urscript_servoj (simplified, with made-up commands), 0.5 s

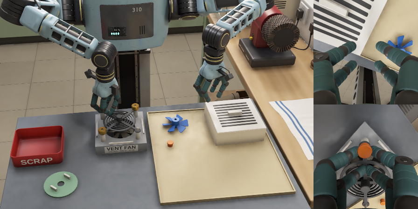R joints 123 29 -125 114 -67 67 117, 399 -100 91, -4 -3 -100, -69 72 0, 10, tips 18 -15 130, 19 12 131, -19 5 130, -19 -5 130. L joints 129 63 -125 118 -75 83 -15, 414 258 135, 0 0 -100, 42 -91 0, 30, tips 19 23 131, 19 -23 131, -19 -24 131, -19 24 131. Torso joints 682. Base. Camera 1542 -82 977, -79 11 -61, 13 99 0
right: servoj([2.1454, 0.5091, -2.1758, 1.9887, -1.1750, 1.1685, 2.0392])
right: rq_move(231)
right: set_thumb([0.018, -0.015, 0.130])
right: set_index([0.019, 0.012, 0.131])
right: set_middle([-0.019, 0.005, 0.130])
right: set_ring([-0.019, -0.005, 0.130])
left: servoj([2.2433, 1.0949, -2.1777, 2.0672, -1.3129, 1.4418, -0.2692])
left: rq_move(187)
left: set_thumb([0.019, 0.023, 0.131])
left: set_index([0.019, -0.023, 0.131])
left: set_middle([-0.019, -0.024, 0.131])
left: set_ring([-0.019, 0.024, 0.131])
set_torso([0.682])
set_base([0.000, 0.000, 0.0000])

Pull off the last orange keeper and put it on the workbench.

right: servoj([2.1874, 0.5476, -2.1788, 2.0343, -1.1817, 1.1405, 2.0466])
right: rq_move(255)
right: set_thumb([0.018, -0.014, 0.130])
right: set_ring([-0.019, -0.004, 0.130])
left: servoj([2.2418, 1.0964, -2.1790, 2.0701, -1.3159, 1.4389, -0.2671])
left: set_index([0.019, -0.022, 0.131])
left: set_middle([-0.019, -0.023, 0.131])
set_torso([0.683])
set_base([0.000, 0.000, -0.0001])
